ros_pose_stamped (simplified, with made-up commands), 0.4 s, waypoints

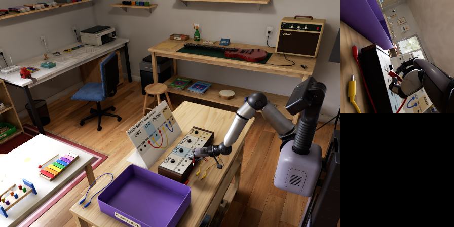R 553 -1 89, 55 -10 -83, 77 45 46, 1, tips 15 29 90, 17 47 91, 5 38 53, -9 36 47. Base. Camera 143 1022 1068, 40 -76 -52, -90 -44 -4
pose: {position: {x: 0.5530, y: -0.0006, z: 0.0890}, orientation: {x: 0.511, y: 0.809, z: 0.111, w: 0.270}}
gripper: {position: 0.0011}
thumb: {thumb_x: 0.0150, thumb_y: 0.0286, thumb_z: 0.0897}
index: {index_x: 0.0165, index_y: 0.0470, index_z: 0.0913}
middle: {middle_x: 0.0053, middle_y: 0.0376, middle_z: 0.0528}
ring: {ring_x: -0.0087, ring_y: 0.0364, ring_z: 0.0472}
base: {forward: 0.0000, left: 0.0000, turn_left: 0.000}

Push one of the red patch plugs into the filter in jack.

pose: {position: {x: 0.5717, y: -0.0613, z: 0.1065}, orientation: {x: 0.356, y: 0.830, z: 0.052, w: 0.426}}
gripper: {position: 0.0003}
thumb: {thumb_x: 0.0172, thumb_y: 0.0406, thumb_z: 0.0838}
index: {index_x: 0.0176, index_y: 0.0361, index_z: 0.0851}
middle: {middle_x: 0.0053, middle_y: 0.0377, middle_z: 0.0529}
